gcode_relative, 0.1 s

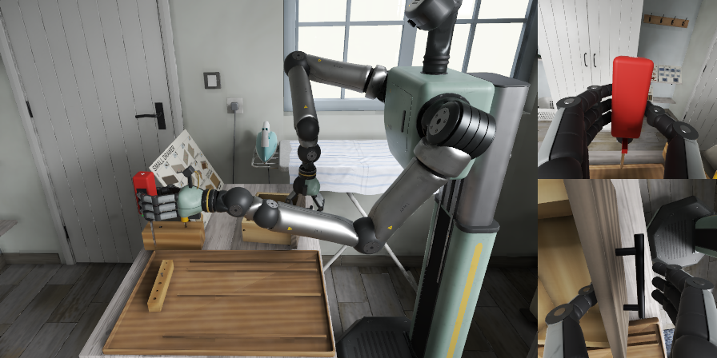R 387 -101 66, 4 -2 -100, -98 19 -4, 72, tips 0 -46 145, 23 43 147, 0 44 147, -23 44 146. L 813 198 290, 100 -8 2, -8 -100 1, 35, tips 0 28 145, 23 -25 146, 0 -25 146, -23 -25 146. Base. Camera 483 1022 725, 2 -91 -42, -100 -2 -2

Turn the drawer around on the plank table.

T1 G91 G1 X-0.2 Y-0.2 Z11.2 A0.0 B0.0 C0.0 S72.4
T2 G91 G1 X0.0 Y0.0 Z0.0 A0.0 B0.0 C0.0 S20.8
